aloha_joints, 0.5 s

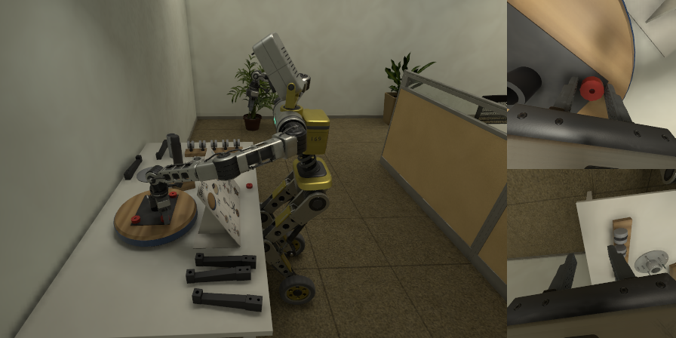R joints 68 123 -65 106 -74 82 156, 231 -570 273, 20 0 -98, -16 99 -3, 52. L joints 84 34 -101 50 95 -75 45, 578 317 81, 0 0 -100, -49 87 0, 45. Torso joints 321. Base. Camera 217 1204 839, -1 -86 -51, -100 0 1
[1.458, 0.597, -1.768, 0.876, 1.665, -1.314, 0.787, 0.41, 1.194, 2.155, -1.136, 1.856, -1.292, 1.423, 2.726, 0.48, 0.321, 0.000, 0.000, 0.000]

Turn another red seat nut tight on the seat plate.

[1.472, 0.597, -1.793, 0.878, 1.688, -1.308, 1.824, 0.41, 1.194, 2.154, -1.129, 1.854, -1.291, 1.429, 2.726, 0.48, 0.319, 0.000, 0.000, 0.000]
